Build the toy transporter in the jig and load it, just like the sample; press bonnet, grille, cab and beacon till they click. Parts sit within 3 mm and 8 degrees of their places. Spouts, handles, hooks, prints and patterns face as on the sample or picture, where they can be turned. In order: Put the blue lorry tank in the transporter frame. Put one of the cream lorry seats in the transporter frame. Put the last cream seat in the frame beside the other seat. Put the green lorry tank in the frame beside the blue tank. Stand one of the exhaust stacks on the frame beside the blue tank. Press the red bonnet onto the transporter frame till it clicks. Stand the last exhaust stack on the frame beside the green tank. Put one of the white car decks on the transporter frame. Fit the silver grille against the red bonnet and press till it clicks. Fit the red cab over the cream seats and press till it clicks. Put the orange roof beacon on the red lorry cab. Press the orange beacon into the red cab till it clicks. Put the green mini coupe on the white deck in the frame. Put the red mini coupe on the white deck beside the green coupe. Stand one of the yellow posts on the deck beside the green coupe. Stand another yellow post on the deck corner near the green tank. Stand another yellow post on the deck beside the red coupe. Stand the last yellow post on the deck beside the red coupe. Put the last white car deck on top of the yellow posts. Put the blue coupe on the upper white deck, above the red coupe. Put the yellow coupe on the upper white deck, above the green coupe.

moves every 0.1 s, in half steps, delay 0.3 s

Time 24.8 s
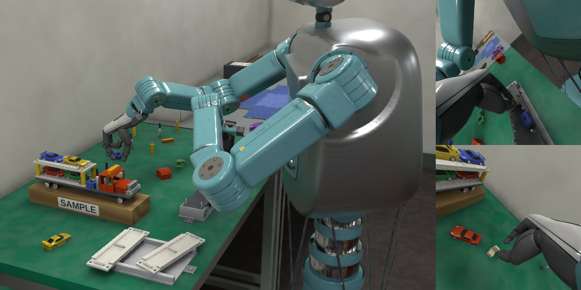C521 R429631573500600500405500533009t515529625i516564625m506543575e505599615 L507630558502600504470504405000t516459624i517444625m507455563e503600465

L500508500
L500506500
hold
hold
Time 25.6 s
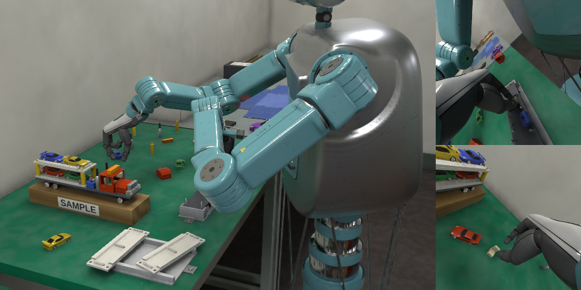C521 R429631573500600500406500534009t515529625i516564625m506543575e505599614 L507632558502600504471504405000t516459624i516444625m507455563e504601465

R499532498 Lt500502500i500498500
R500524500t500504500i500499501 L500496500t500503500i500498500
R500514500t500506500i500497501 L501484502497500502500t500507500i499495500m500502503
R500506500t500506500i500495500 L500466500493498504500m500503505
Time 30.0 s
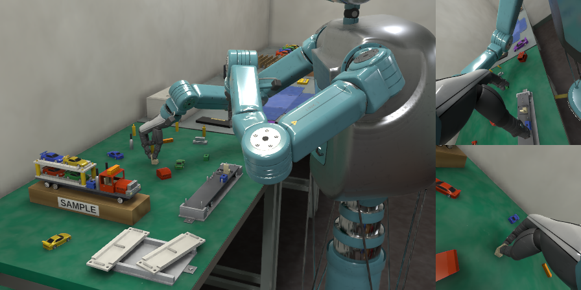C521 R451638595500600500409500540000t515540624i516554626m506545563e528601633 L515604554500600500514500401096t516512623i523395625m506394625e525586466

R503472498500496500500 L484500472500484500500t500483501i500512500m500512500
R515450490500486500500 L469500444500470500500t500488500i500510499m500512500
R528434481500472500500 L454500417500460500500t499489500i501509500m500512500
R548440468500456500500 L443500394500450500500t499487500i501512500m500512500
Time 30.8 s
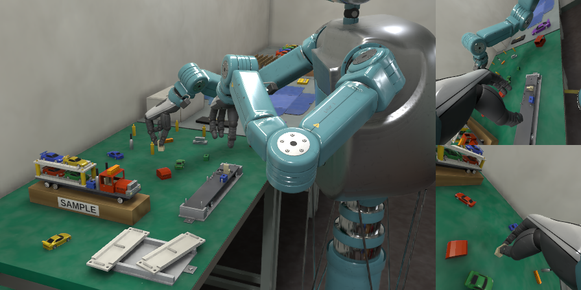C521 R460624588499600500401499511000t515540624i516554626m506545563e529600640 L502604531500600500551500414049t515483625i524419625m506418625e538582448

R586502442501428497500 L447500403498452501500t500497500i500506500m500505500
R586502442499428498500 L463500431500466500500t500499500i500501500m500501500
R586500442499430498500 L475500456500478500500t501494498i500503499m500503499
R582502443499430498500t503510497 L489500481t500499500i500501500m500501500
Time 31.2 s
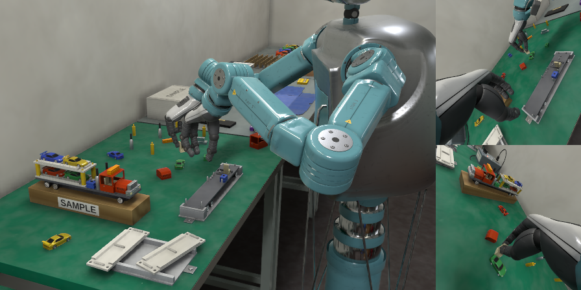C521 R476623578500600501405500468000t515540624i516554626m506545563e531601645 L490604510500600500577500436032t515476625i524429625m506429625e548577439

R577504446499432498500 L497502495498496501500t500496499i500503499m500503499
R565512457499442498500 Lt500501500i500499500m501500500
R548520468499456498500 Lt500502500i500500501m500500501
R528524481499474498500 L500500500i500499501m500500501
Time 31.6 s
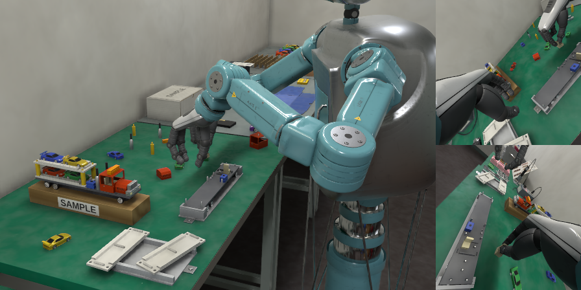C521 R495623565500600501437500422000t516539624i516554626m506545563e533602647 L486604502500600501585500447025t515472624i524432625m506432625e552575436

R512524489499488498500
R505516497500496500500
hold
hold
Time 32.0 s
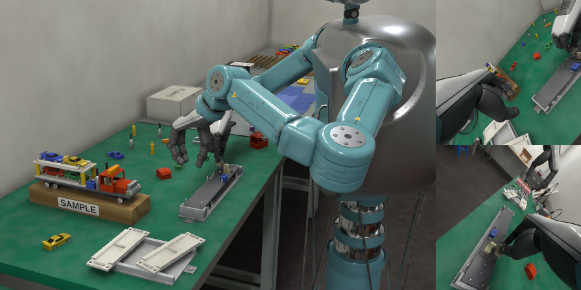C521 R502627560500600500455500411000t516539624i516554626m506545563e534603646 L486604502500600500585500447027t515474624i524432626m506432626e552575436

hold
hold
R497500499
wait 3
R499500503497498499500
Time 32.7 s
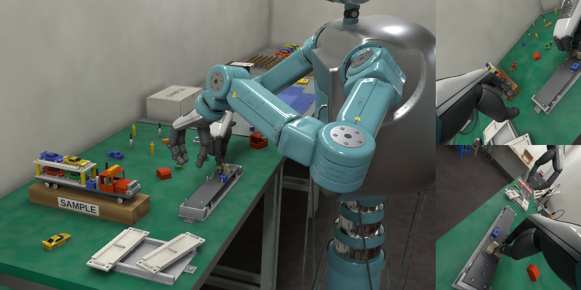C521 R502628560500600500456500410000t516539624i516554626m506545563e534604646 L486604502500600500585500447027t515474624i524432626m506432626e552575436

R501502504494494502500
R501508504495494503500
R501510502497496502500t501510496
R500512500
R500512500
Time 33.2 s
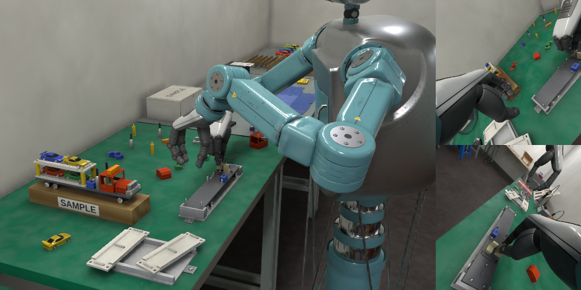C521 R502628560500600498457498410000t516539624i516554626m506545563e535604647 L486604502500600500585500447027t515474624i524432626m506432626e552575436

R500512500
R500512500
R500510500
hold
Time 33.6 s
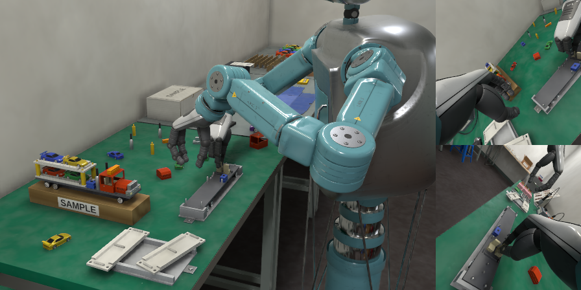C521 R502631561499600497459497409000t515539624i516554626m506545563e536605648 L486604502500600500585500447027t515474624i524432626m506432626e552575436

hold
R500506500
R500508500
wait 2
Rt501505499i501495498
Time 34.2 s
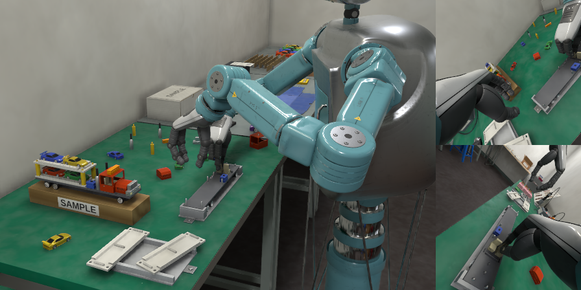C521 R502632560498600497459496409000t515540624i516554626m506545563e537605648 L486604502500600500585500447027t515474624i524432626m506432626e552575436

Rt500500501i500499500
R501504502t500499500i500501500
Rt500498500i500502500
R500502500t500498499
R500496500t500497500i499503500 L499500503
R499484498503500498500t500493500i499506500m500500502 L501500512500498500500
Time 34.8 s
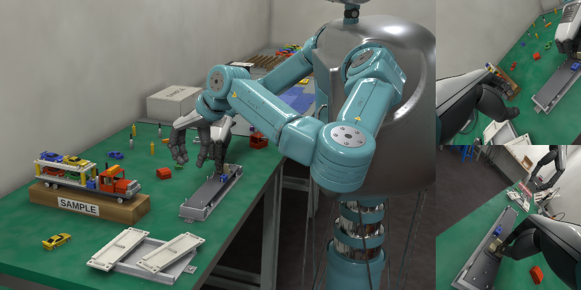C521 R502632560498600497459496409000t515538624i516555626m506545563e537605648 L486604502500600500585500447027t515474624i524432626m506432626e552575436

R498470501505500497500t500496501i499503500m500497504 L502500528500496500500
R492452510505502497500t500492500i499507499m500499507 L503500555500492500500
R485444524502506499500t500495500i499506500m500500504 L506500580500490500500
R470456552500512500500m500500502 L505504605500486500500
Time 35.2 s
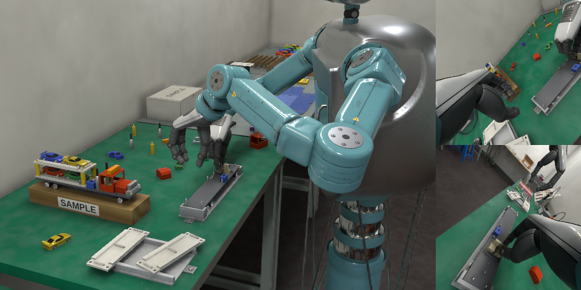C521 R502630561500600498459498409004t515534624i516559626m507544564e536605648 L486604504500600500586500448027t515474624i524432626m506432626e551575437

R458478577500516500500m500500502 L506512621500484500500
R444494600500520500500i500501500 L508522630500484500500e417536606
R436500613500522500500m500500502 L509532631500484500500
R430500619500524500500m500500502 L509540629500484500500
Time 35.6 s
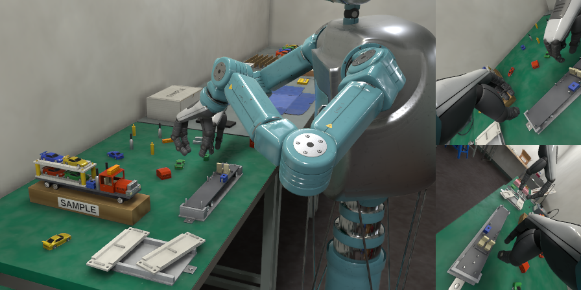C521 R498621568500600500454500411011t515528624i515565626m507543570e533600650 L487605522500600500590500456027t515474624i524432626m506432626e540581446

R430500619500524500500m500500502 L509546629500484500500
R430500619500524500500m499500502 L509548629500484500500
R433502619503524501500 L510548630501484502500
R432502621503524501500 L510548630501484502500e489518628
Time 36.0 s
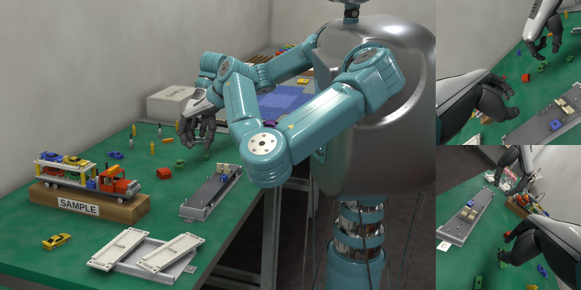C521 R484620591500600499440500420012t515528624i515566626m507543572e539596664 L489612549501600500594499467027t515474624i524432626m506432626e525589470

R430500619500522500500 L509548629500484500500e498510626
R430500619500522500500 L507548625500484500500e504500620
R433500619501524502500 L508548615501486502500e500476608
R435500616501524502500 L505544590501488502500e497462582
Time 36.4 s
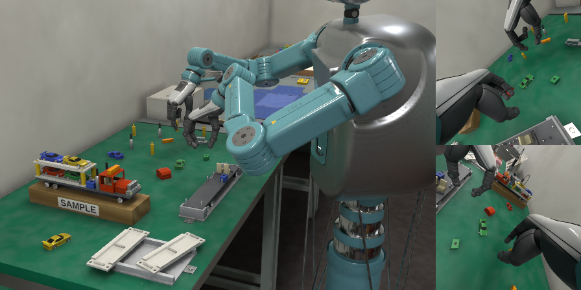C521 R468620619501600500426500433012t515528624i515566626m506543574e543590673 L491623579501600500598499480027t515474624i524432626m506432626e520596504

R437502607501522502500 L503538565503492501500e497464560
R450514587501518502500 L500528536502496499500e498478533
R461526564501514502500 L500518514502498499500e497488514
R478530536503510501500 Le497494502
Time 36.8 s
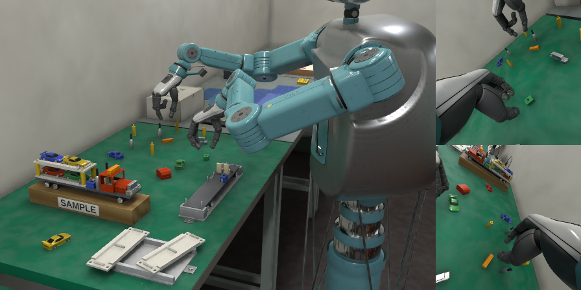C521 R454621644501600499416500446012t515528624i515566626m506543574e542586674 L492632599500600499599500489027t515474624i524432626m506432626e520590523

R491528516
R498518504 L500500500
hold
R499500498
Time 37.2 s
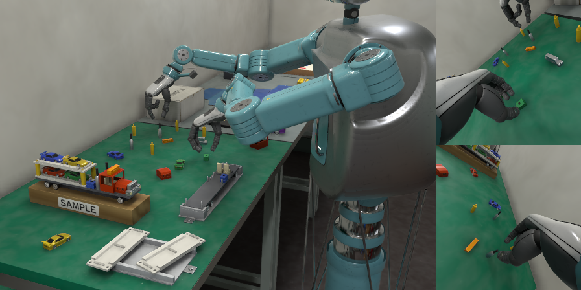C521 R449626653500600500412500452012t515528624i515566626m506543574e540586672 L492634601500600500599500490027t515474624i524432626m506432626e519588525

hold
hold
hold
L501508502
